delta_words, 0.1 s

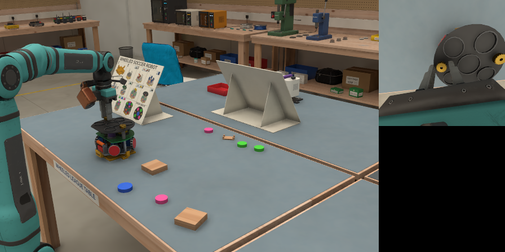R -357 528 1604, -1 100 1, 67 1 -74, 33. Base. Camera 670, -1 34 94, 100 4 0

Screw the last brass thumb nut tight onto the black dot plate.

R right 0 ccw 11 close 29
